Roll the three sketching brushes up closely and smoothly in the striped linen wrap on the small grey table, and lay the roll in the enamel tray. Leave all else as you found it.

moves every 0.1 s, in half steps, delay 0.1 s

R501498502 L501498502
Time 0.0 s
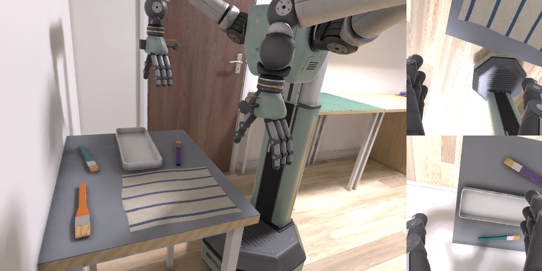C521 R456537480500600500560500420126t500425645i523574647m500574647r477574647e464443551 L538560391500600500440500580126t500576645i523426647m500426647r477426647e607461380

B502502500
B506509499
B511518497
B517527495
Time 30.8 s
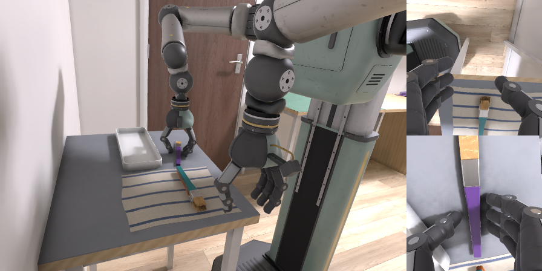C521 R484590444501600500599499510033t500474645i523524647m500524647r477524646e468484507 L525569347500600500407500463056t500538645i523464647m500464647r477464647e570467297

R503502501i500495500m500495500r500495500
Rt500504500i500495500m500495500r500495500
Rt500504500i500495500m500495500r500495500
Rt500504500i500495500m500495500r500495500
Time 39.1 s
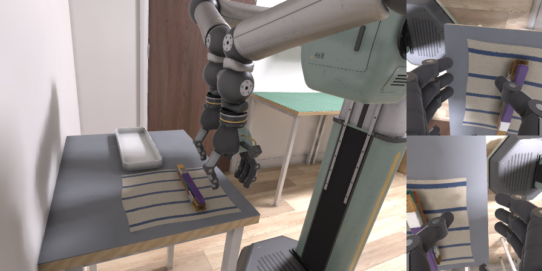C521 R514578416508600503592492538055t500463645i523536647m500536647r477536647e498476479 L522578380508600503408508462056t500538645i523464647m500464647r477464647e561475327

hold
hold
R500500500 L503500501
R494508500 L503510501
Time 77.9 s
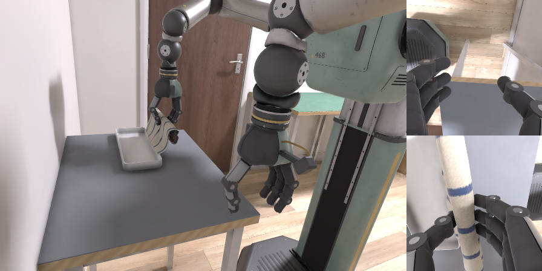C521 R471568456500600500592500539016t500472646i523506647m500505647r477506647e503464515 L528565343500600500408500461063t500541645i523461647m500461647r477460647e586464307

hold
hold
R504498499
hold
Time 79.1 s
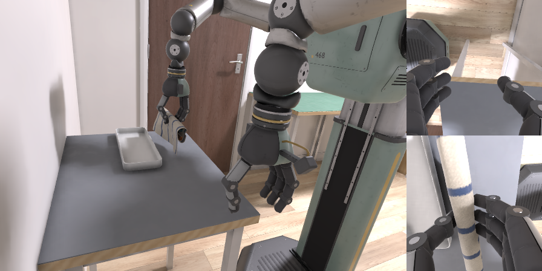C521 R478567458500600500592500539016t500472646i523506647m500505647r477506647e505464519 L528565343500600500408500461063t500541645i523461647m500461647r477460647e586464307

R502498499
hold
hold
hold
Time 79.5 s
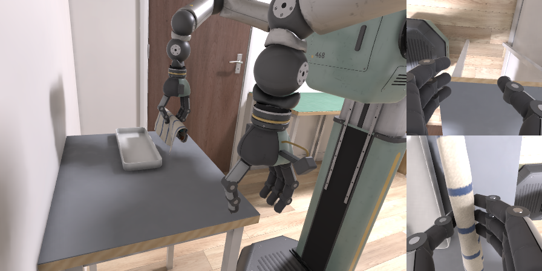C521 R478567458500600500592500539016t500472646i523506647m500505647r477506647e505464520 L528565343500600500408500461063t500541645i523461647m500461647r477460647e586464307

hold
hold
hold
hold
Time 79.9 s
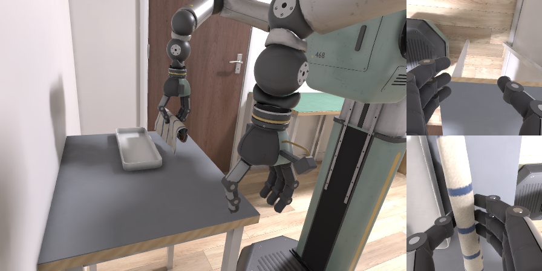C521 R479567458500600500592500539016t500472646i523506647m500505647r477506647e505464520 L528565343500600500408500461063t500541645i523461647m500461647r477460647e586464307

hold
hold
hold
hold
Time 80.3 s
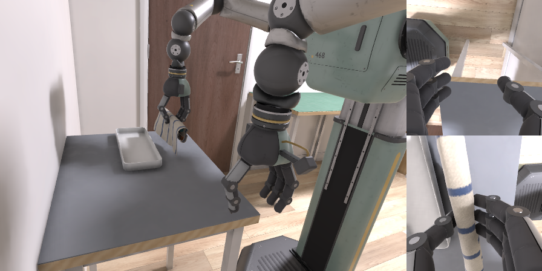C521 R479567458500600500592500539016t500472646i523506647m500505647r477506647e505464520 L528565343500600500408500461063t500541645i523461647m500461647r477460647e586464307

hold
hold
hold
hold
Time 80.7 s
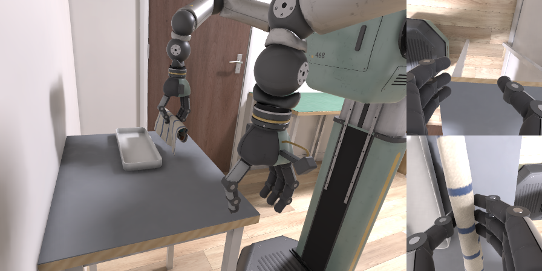C521 R479567458500600500592500539016t500472646i523506647m500505647r477506647e505464520 L528565343500600500408500461063t500541645i523461647m500461647r477460647e586464307

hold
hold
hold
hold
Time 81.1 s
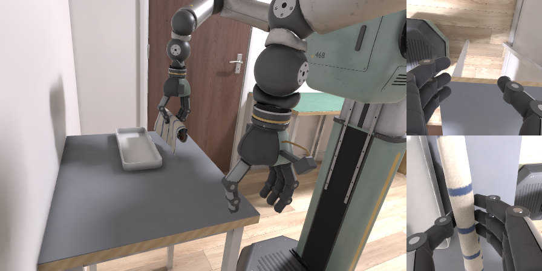C521 R479567458500600500592500539016t500472646i523506647m500505647r477506647e505464520 L528565343500600500408500461063t500541645i523461647m500461647r477460647e586464307

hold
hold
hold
R491508497
R478518490499502503500
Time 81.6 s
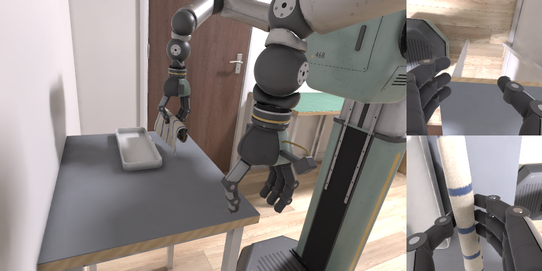C521 R478567458500600500592500539016t500472646i523506647m500505647r477506647e505464520 L528565343500600500408500461063t500541645i523461647m500461647r477460647e586464307

R468526485497502505500
R461528481497500505500
R458526479497500505500
R456524480e487510458
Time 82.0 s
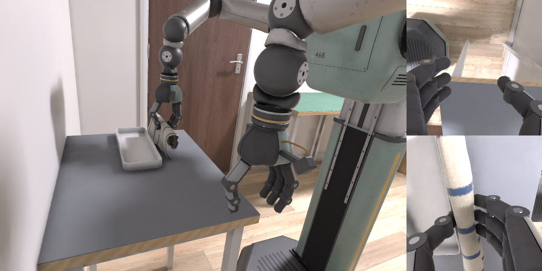C521 R470574455497600499592503538016t500472646i523506647m500505647r477505647e503467515 L528565343500600500408500461063t500541645i523461647m500461647r477460647e586464307

R456522480499502504500
R454520479499502504500
R454520479497502505500
R454520479497500505500
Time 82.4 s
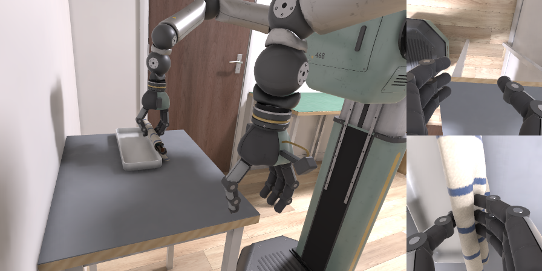C521 R460579451495600498593505537016t500472646i523507647m500505647r477505647e500470507 L528565343500600500408500461063t500541645i523461647m500461647r477460647e586464307

R454522481497500505500
R459526483497502505500
R466524483498502507500
R476520489
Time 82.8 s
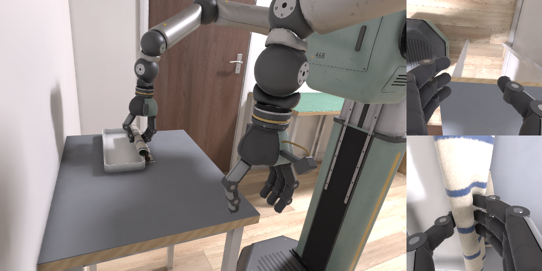C521 R450583446492600497593509536015t500472646i523505646m500505647r477506647e498474499 L528565343500600500408500461063t500541645i523461647m500461647r477460647e586464307

R483524493497500503500
R486524496497502503500m500494498
Rt500511497i500502501m500501499r500501499
R501512502t500504498i500514501m500513500r500513500
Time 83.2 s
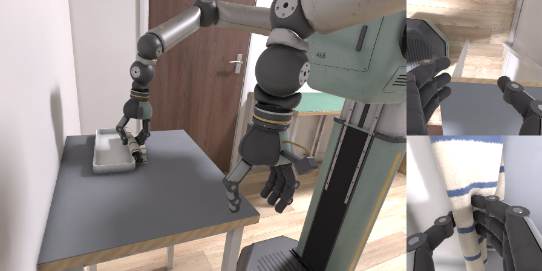C521 R446585444488599496593512535015t500472646i523504645m500505646r477506647e498477496 L528565343500600500408500461063t500541645i523461647m500461647r477460647e586464308

R501510504t500499499i500521501m500518500r500519500
Rt500497500i500520502m500521501r500515500
Ri500518501m500519501r500517500
R508498504i500513500m500515500r500514500
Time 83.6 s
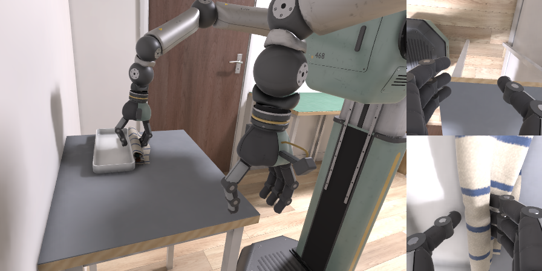C521 R445587444488599496593512535031t500472645i523523646m500522646r477521646e498478495 L527566343500600500408500461063t500541645i523461647m500461647r477460647e586464308

Ri500509500m500512500r500511500
Ri500503500
Ri500499500m500504500
R503498503i500496500m500502500r500501500
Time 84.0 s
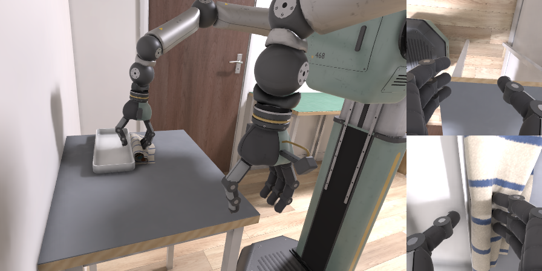C521 R445586444489599496593512535044t500471645i523533646m500533646r477533646e498477496 L528565343500600500408500461063t500541645i523461647m500461647r477460647e586464307

R505482503i500495500m500500501r500499501
R505462503m500499501r500498501
R509438503m500495500r500495500
R519426509m500494500r500495500
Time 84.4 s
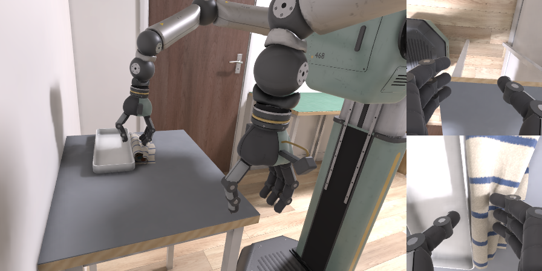C521 R446581445489599496593512535044t500471645i523528646m500533647r477532647e498475497 L528565343500600500408500461063t500541645i523461647m500461647r477460647e586464307

R534426517
R549432523e515454541
R554442525
R551448524
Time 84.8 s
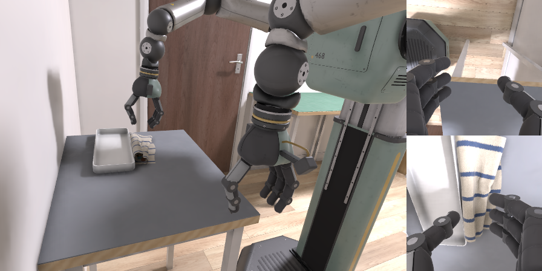C521 R454566448488599495593513535039t500471645i523528646m500528647r477528646e501465506 L528565343500600500408500461063t500541645i523461647m500461647r477460647e586464307

R541460519
R529474512
R516488505
hold
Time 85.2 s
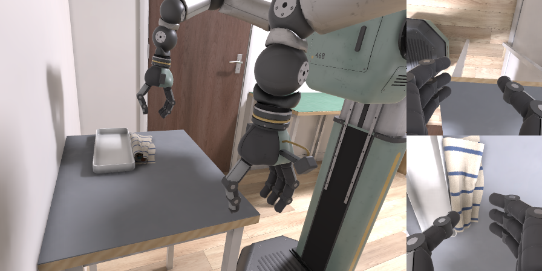C521 R462559451488599495593513535039t500471645i523528646m500528647r477528646e504460514 L528565343500600500408500461063t500541645i523461647m500461647r477460647e586464307

hold
hold
R493508519492498494500t500497500i500502500m500502500r500502500
R480518538484496490500t500494500i500505500m500506500r500505500
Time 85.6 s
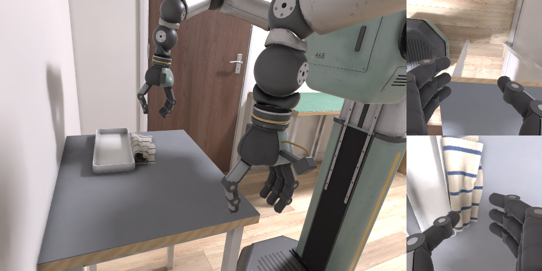C521 R462559451489599495593512536039t500471645i523528646m500528647r477528646e504460514 L528565343500600500408500461063t500541645i523461647m500461647r477460647e586464307

R471528555481496487500t500491500i500509500m500509500r500509500
R465534563481498487500t500489500i500510500m500510500r500510500e507546544
R461538569481498487500r500508500e505550536
R461538569481498487500e502540520
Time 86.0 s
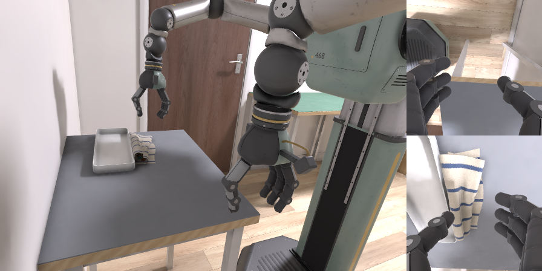C521 R455566463499598481593508536057t500462645i523537646m500537647r477537647e506467525 L528565343500600500408500461063t500541645i523461647m500461647r477460647e586464307

R462540568481498487500m500502500
R464542566481496487500
R465544563482496489500
R467544556482498489500e482552462
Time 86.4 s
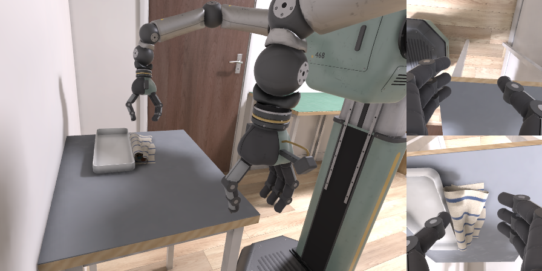C521 R447575478510594467593503538063t500459645i523539646m500539647r477540646e506475527 L528565343500600500408500461063t500541645i523461647m500461647r477460647e586464307

R476534543483498486500e477554444
R484524530484498488500
R492510515489498493500
R499498504
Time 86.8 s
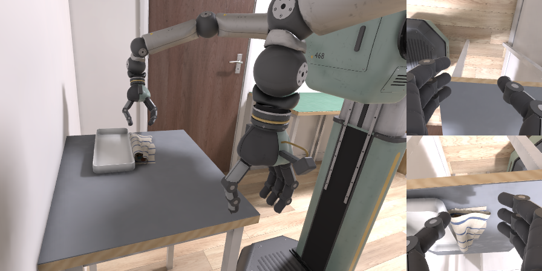C521 R442582487519588456592500539063t500459645i523539646m500539647r477540646e502485519 L527566343500600500408500461063t500541645i523461647m500461647r477460647e586464307

hold
hold
hold
hold
R503498497
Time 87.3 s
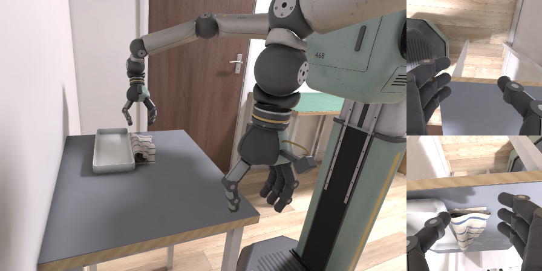C521 R442582487519588456592500539063t500459645i523539646m500539647r477540646e502486517 L528565343500600500408500461063t500541645i523461647m500461647r477460647e586464307

hold
hold
hold
R517492486508500504500t500504500i500497500m500497500r500497500
R533486471516500505500t500503500i500499500m500499500r500499500
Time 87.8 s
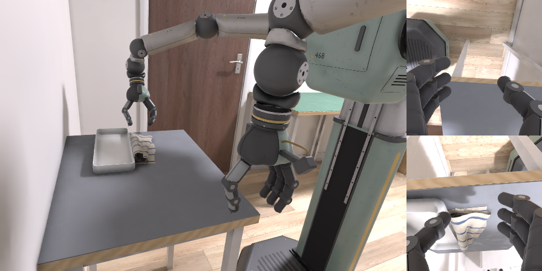C521 R442582486519588456592500539063t500459645i523539646m500539647r477540646e502486517 L528565343500600500408500461063t500541645i523461647m500461647r477460647e586464307

R546480459518500505500t500506500i500497500m500497500r500497500
R552478452518500505500t500502500
R555482447518500505500t500503500
R556490443518500505500t500499500
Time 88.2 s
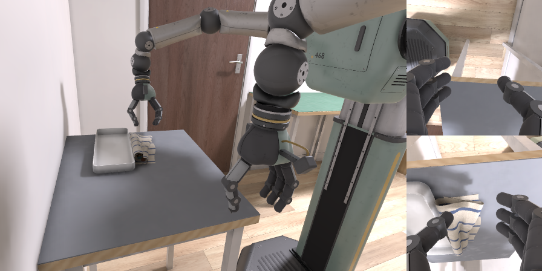C521 R450579479516593467592498539057t500463645i523537646m500537647r477537647e505481525 L528565344500600500408500461063t500541645i523461647m500461647r477460647e586464307

R550502438518498505500r500499500
R544514434518498505500t500499500
R540520433518500505500
R538524440520500504500
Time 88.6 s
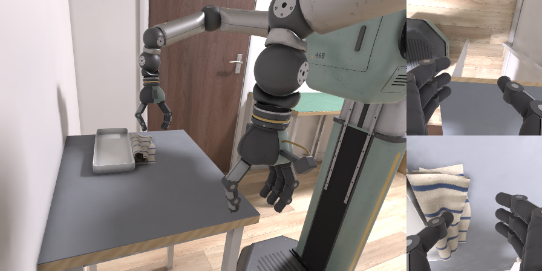C521 R460580466512597481592496539056t500462645i523536646m500537647r477537647e504479523 L528565343500600500408500461063t500541645i523461647m500461647r477460647e586464307

R527530458518500505500
R516536476518500505500e482508441
R510530491518500503500
R505518496516500504500
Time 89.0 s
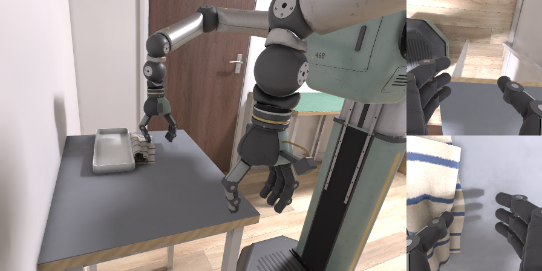C521 R465587456509599495592494538056t500462645i523536646m500536647r477536647e500481512 L528565343500600500408500461063t500541645i523461647m500461647r477460647e586464307

R512512505511500503500
R519502509
R529498514
R534498517
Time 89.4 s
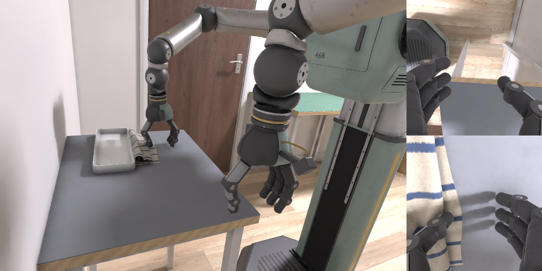C521 R467589456507600503592492538057t500462645i523536646m500536647r477536647e499481507 L528566343500600500408500461063t500541645i523461647m500461647r477460647e586464307

R534498515
R531498513t500501500
R528498510
R522496510
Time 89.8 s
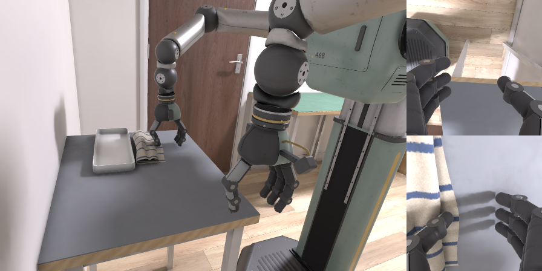C521 R474589459507600503592492538057t500462645i523536646m500536647r477536647e501481513 L528565343500600500408500461063t500541645i523461647m500461647r477460647e586464307

R513478507499500503500
R503458501
R492450494499502503500
R478452484499502504500
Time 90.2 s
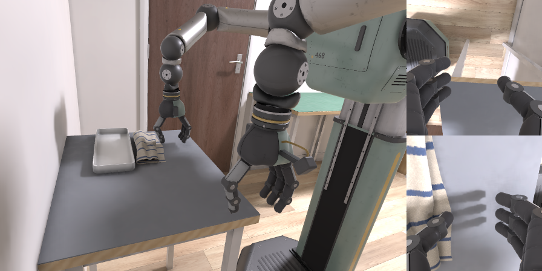C521 R477585461506600503592494538056t500462645i523536646m500536647r477536647e502479517 L528565343500600500408500461063t500541645i523461647m500461647r477460647e586464307

R463470476499502504500
R451488469499502503500e487494452
R446498467499502503500e487500450
R446498468497502505500e489500451
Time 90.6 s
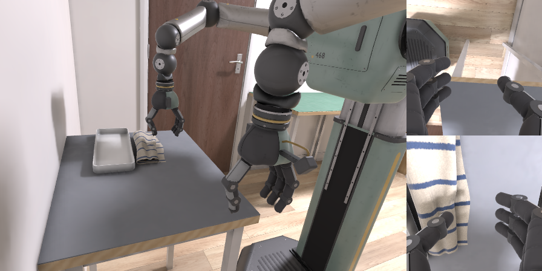C521 R469578456504600501593496536056t500462645i523536646m500536647r477536647e501476512 L528565343500600500408500461063t500541645i523461647m500461647r477460647e586464307

R456498472497504505500
R466498477
R481500487499502504500
R495498497
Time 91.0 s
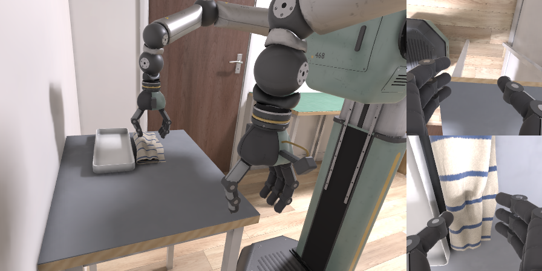C521 R459578450501600500594499534056t500462645i523536646m500536647r477536647e499476503 L528565343500600500408500461063t500541645i523461647m500461647r477460647e586464307

hold
hold
hold
hold
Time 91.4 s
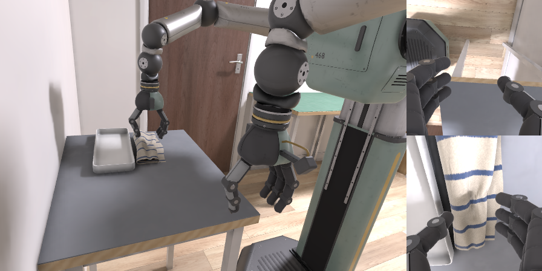C521 R458578449500600500594500534056t500462645i523536646m500536647r477536647e499476503 L528565343500600500408500461063t500541645i523461647m500461647r477460647e586464307

hold
R501500502
hold
R503498501
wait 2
R508500504500518500500t500503500i500497500m500496500r500497500
R512500505500540500500t500507500i500493500m500493500r500493500
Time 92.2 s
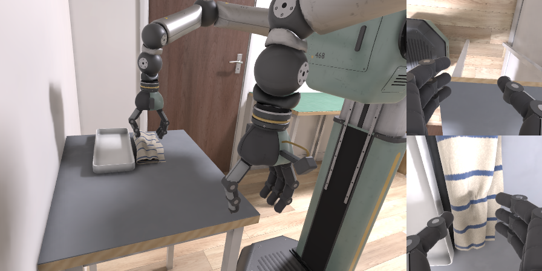C521 R457579449500600500594500534056t500462645i523536646m500536647r477536647e499476503 L528565343500600500408500461063t500541645i523461647m500461647r477460647e586464307

R514500506500552500500t500510500i500490500m500490500r500490500
R517502507500560500500t500502500i500499500m500499500r500499500
R517502507500566500500t500506499i500498500m500497500r500497500
R516502505500568500500t500502500i500498500m500497500r500497500
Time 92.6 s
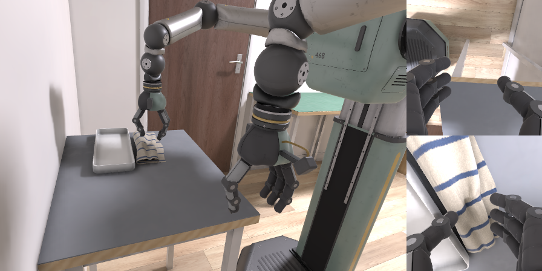C521 R460579451500600500600500498042t500469645i523529647m500529647r477529647e499478506 L528565343500600500408500461063t500541645i523461647m500461647r477460647e586464307

R515504508500572500500t500501500i500499500m500499500r500499500
R516506505499574498500t500505499i500497499m500497499r500497499e500510506
R514508506499572498500t500502500i500497500m500498500r500497500e500496500
R513508507500572500500i500499500m500499500r500499500e501500502
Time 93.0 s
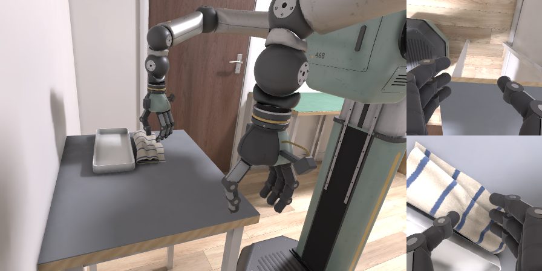C521 R463580452500600500585500447038t500471645i523528646m500527647r477528646e500481509 L528565343500600500408500461063t500541645i523461647m500461647r477460647e586464307

R512508505500568500500t500504499i500498500m500497500r500497500e499510504
R509510503500564500500t500500501m500499500r500499500
R507508502500556500500t500503500m500498500r500498500
R505506503500546500500t500499500m500500501r500500501
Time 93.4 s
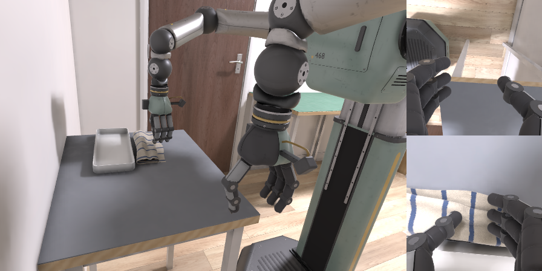C521 R465583452500600500548500412033t500474644i523526646m500525646r477525646e500483511 L528565343500600500408500461063t500541645i523461647m500461647r477460647e586464307

R504502501500526500500t500499500m500501500
Rr500501500
hold
R502498499500500500500
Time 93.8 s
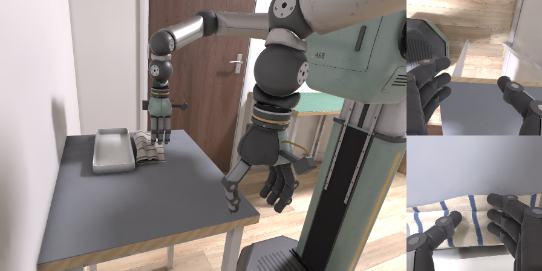C521 R466584453500600500528500404034t500474645i523525646m500525646r477525647e500484512 L528565343500600500408500461063t500541645i523461647m500461647r477460647e586464307

R503500501
R505510503m500499500
R508520504498502501500
R508522504
R505520503
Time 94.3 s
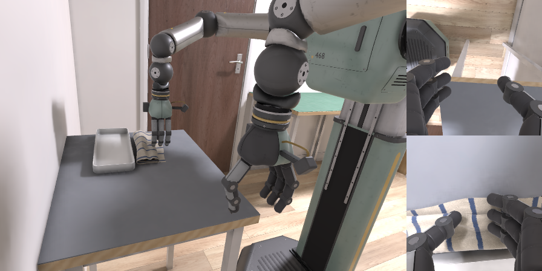C521 R466586453500600500527500404034t500474645i523525646m500525646r477525647e500486512 L528565343500600500408500461063t500541645i523461647m500461647r477460647e586464307

R504516501498502501500
R503512501
R503504501
hold
